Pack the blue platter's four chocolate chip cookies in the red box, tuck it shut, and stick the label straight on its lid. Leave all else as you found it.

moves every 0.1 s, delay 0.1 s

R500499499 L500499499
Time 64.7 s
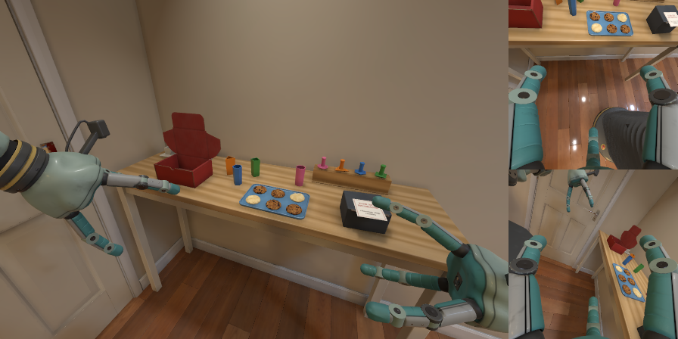C526 R548559300411510545545500589142t500418647i571541647m429541647e627609241 L448552324538573556590457495142t500582647i571459647m429459647e366541272 E517526

R500497499 L500497499
R500494499e500495500 L500493499e500494500
R500487499e500489500 L500487498e500488500
R500480498e499482499 L500480498e500481500
R500474498e500475500 L500474498e500474500
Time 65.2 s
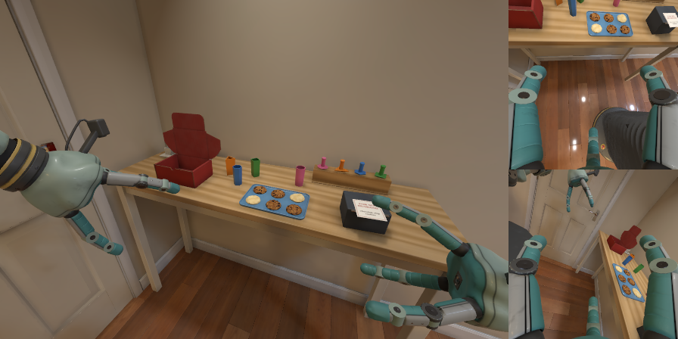C526 R548558300411510545545500589142t500418647i571541647m429541647e627608242 L448552324538573556590457495142t500582647i571459647m429459647e366540271 E517526

R500468498e500470502 L500468499e501467498
R500464499e501466504 L500463499e501463497
R501464499e501467503 L500464499e501463498
R501466499e500468502 L500466498e501466499
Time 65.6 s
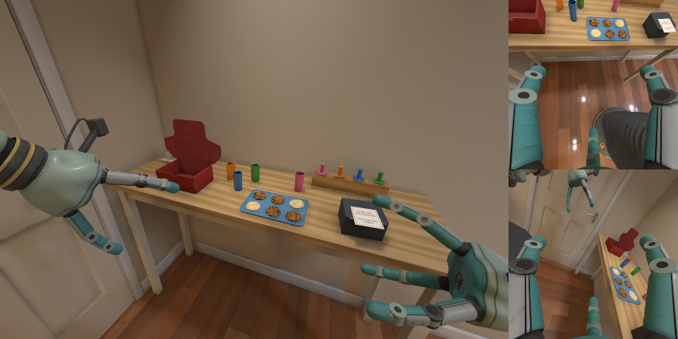C526 R548557300411510545545500589142t500418647i571541647m429541647e628606242 L448551324538573556590457495142t500582647i571459647m429459647e366538271 E517526

R501468499e500470500 L501469498e500469500
R500468499e500470500 L500469499e500469500
R500468499e500470500 L500468499e500469501
R500468498e500469500 L500467499e500468500
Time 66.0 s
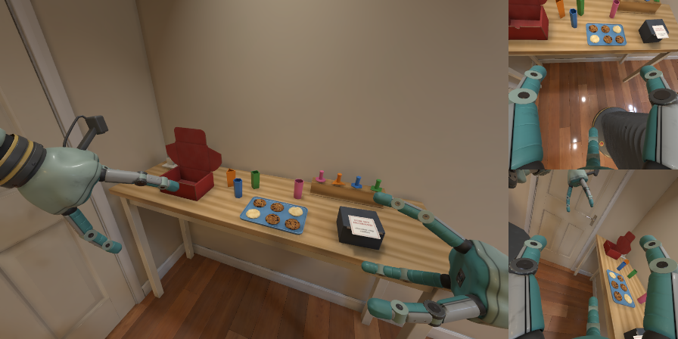C526 R548557300411510545545500589142t500418647i571541647m429541647e628606243 L448551324538573556590457495142t500582647i571459647m429459647e366538270 E517526

R500469498e499471500 L500468498e500469501
R500469498e499470500 L500469498e500469501
R500469499e499470500 L500469498e500469501
R500467499e500468500 L500467499e500467500
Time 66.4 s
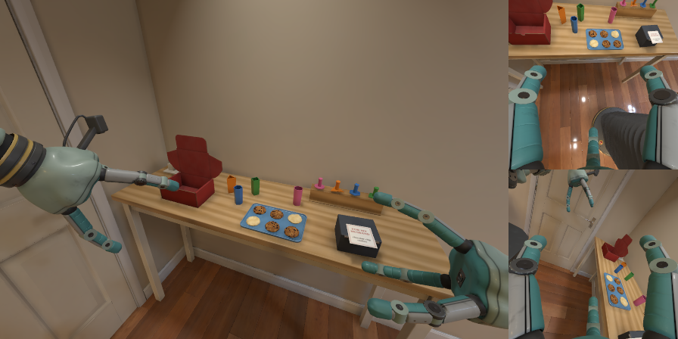C526 R548557300411510545545500589142t500418647i571541647m429541647e628606242 L448551324538573556590457495142t500582647i571459647m429459647e366538271 E517526

R500467499e500468500 L500467499e500467500
R501467498e500468500 L500466499e500467500
R501468498e500469500 L501467498e500468500
R501469498e500471500 L501469498e500469501
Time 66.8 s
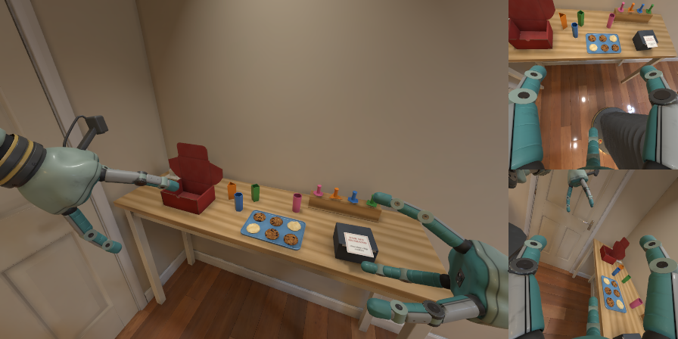C526 R548557300411510545545500589142t500418647i571541647m429541647e628606242 L448551324538573556590457495142t500582647i571459647m429459647e366538270 E517526

R500470499e499471500 L501470498e500470501
R500470499e499471499 L500471499e500471501
R500472499e498473497 L500473499e500474503
R500477499e498477496 L500477499e500478503
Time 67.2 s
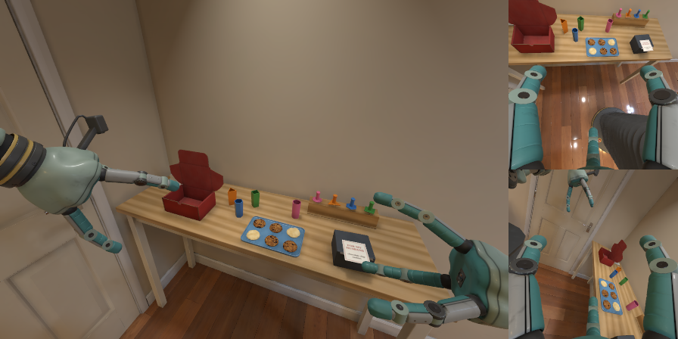C526 R548557300411510545545500589142t500418647i571541647m429541647e628606242 L448551324538573556590457495142t500582647i571459647m429459647e366538271 E517526

R500484498e498484496 L500483498e500485503
hold
L500495498
hold
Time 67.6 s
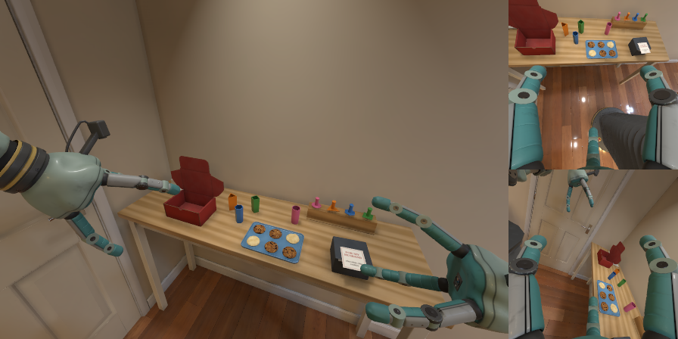C526 R548559300411510545545500589142t500418647i571541647m429541647e627609241 L448553324538573556590457495142t500582647i571459647m429459647e366542272 E517526

hold
B501501500
B506506499
B515513497
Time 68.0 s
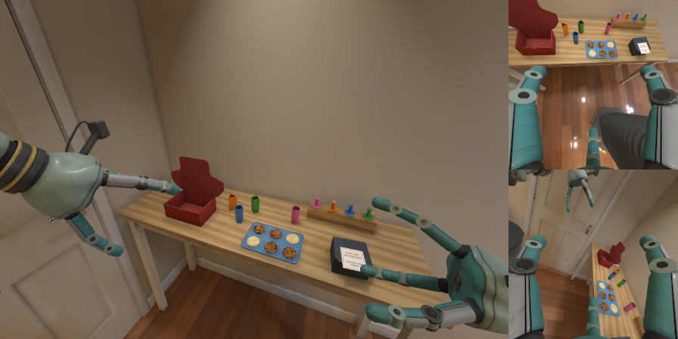C526 R548559300411509545545500589142t500418647i571541647m429541647e627609242 L448552325538573556590457495142t500582647i571459647m429459647e366542272 E517526

B525522495
B534530493
B541537492
B547541491
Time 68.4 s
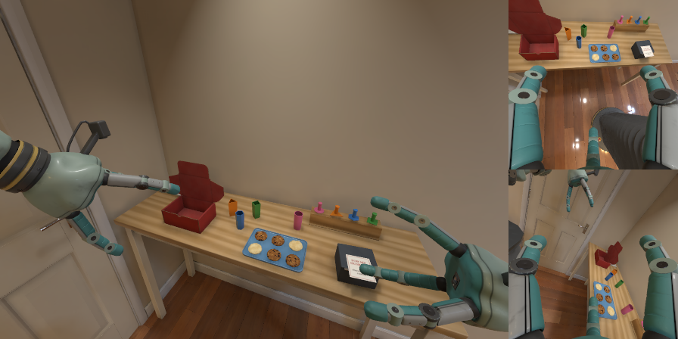C526 R547559301411509545545500589142t500418647i571541647m429541647e627609241 L447552325538573556590457495142t500582647i571459647m429459647e366542271 E517526

B551545491
B553547490
R501498497 B553547490
B552545490
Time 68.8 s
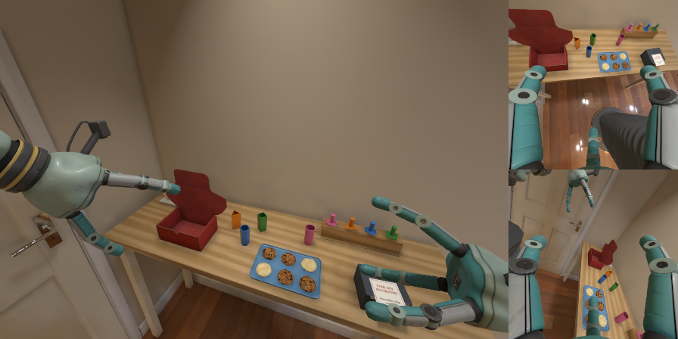C526 R548559300411510545545500589142t500418647i571541647m429541647e627609241 L448553325538573556590457495142t500582647i571459647m429459647e366541271 E517526

B549543490
B544539491
B537534493
B530527495
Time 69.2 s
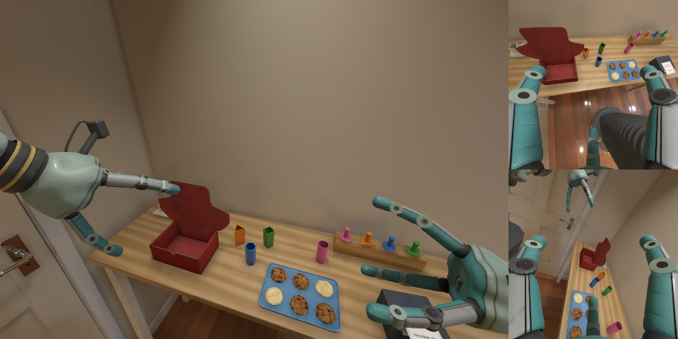C526 R548559299411510545545500589142t500418647i571541647m429541647e628609239 L448553324539574556590457495142t500582647i571459647m429459647e367541270 E517526

B521519496
B512510497
hold
hold
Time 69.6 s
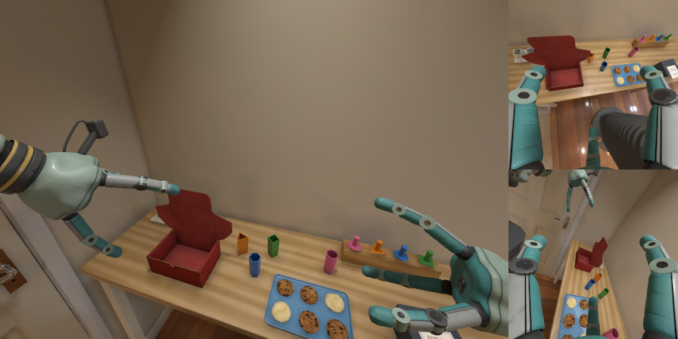C526 R548559299411510545545500589142t500418647i571541647m429541647e628609239 L448552323539573556590457495142t500582647i571459647m429459647e367541269 E517526

hold
hold
hold
hold
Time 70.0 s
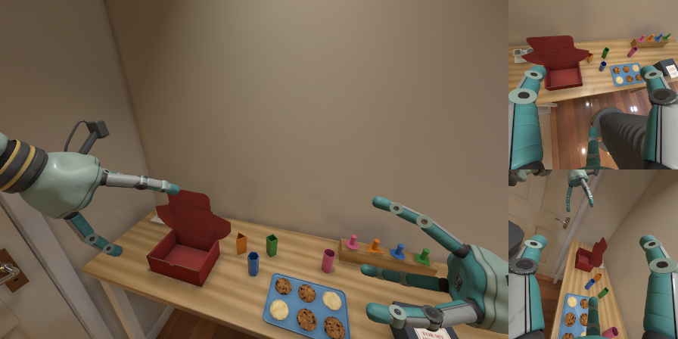C526 R548559300411510545545500589142t500418647i571541647m429541647e627609242 L448552325538573556590457495142t500582647i571459647m429459647e366541272 E517526

hold
hold
hold
hold
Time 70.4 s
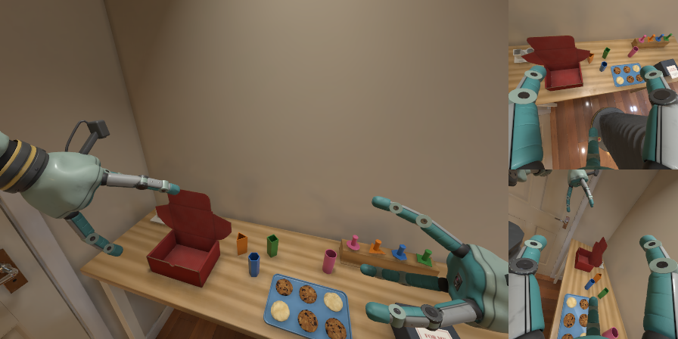C526 R548559300411510545545500589142t500418647i571541647m429541647e627609241 L448552324538573556590457495142t500582647i571459647m429459647e366541271 E517526

hold
hold
hold
E503508
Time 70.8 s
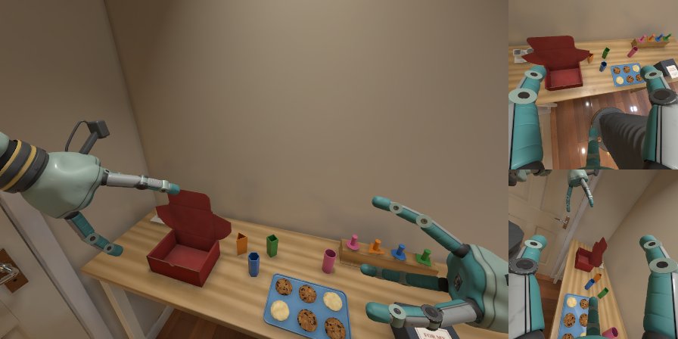C526 R548559300411510545545500589142t500418647i571541647m429541647e627609241 L448552324538573556590457495142t500582647i571459647m429459647e366541272 E517526

E511529
E520554
E525566
E521555
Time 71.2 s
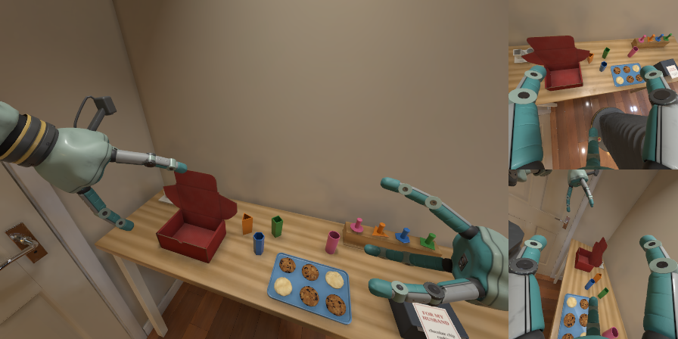C535 R552555298414510550551500586142t500418647i571541647m429541647e628605235 L454549329542573554590457490142t500582647i571459647m429459647e369538281 E520535

hold
hold
hold
hold
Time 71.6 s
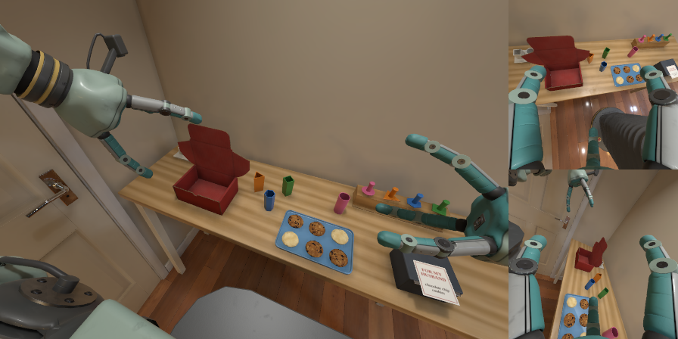C542 R555552297417510554555500584142t500418647i571541647m429541647e628602231 L458546332544573552589457486142t500582647i571459647m429459647e372535288 E523541

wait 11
R503500499499499503500t500502500i499499500m501499500 L502500500497501498500t500498500i498501500m502501500
R506502500497498507500t500510500i492495500m508495500 L505501503493502495500t500490500i491505500m509505500
R513505502494495515500t500512500i490494500m510494500 L511503507486505490500t500488500i490506500m510506500
R519509505491492524500t500511500i491495500m509495500 L516506512478507485500t500489500i490506500m510506500
